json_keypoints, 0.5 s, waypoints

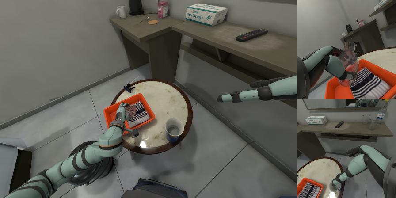R 444 -106 966, 45 53 -71, 57 -79 -22, 81, tips 13 -10 103, 18 89 104, 3 90 105. L 516 218 672, 58 -11 -81, -75 -47 -47, 52, tips 14 -6 104, 19 -70 105, 3 -72 105. Camera 295 22 1120, 56 21 -80, 22 -97 -10
{"right": {"points": [389.4, -169.8, 1051.8, 415.1, -66.2, 977.3, 472.8, -145.5, 954.9], "thumb": [12.6, -10.3, 103.3], "index": [17.8, 89.0, 104.3], "middle": [3.4, 89.6, 105.3]}, "left": {"points": [447.3, 230.7, 769.4, 489.5, 201.1, 655.2, 543.2, 234.9, 688.9], "thumb": [13.5, -6.5, 104.5], "index": [19.0, -70.0, 105.2], "middle": [2.8, -71.9, 105.2]}}

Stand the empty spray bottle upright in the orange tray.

{"right": {"points": [389.0, -169.4, 1051.8, 414.8, -65.9, 977.3, 472.5, -145.3, 954.9]}, "left": {"points": [451.4, 363.0, 742.2, 496.9, 293.3, 651.2, 537.3, 333.0, 658.9], "thumb": [15.7, -44.5, 94.5], "index": [17.5, -45.8, 100.3], "middle": [3.5, -56.2, 102.1]}}
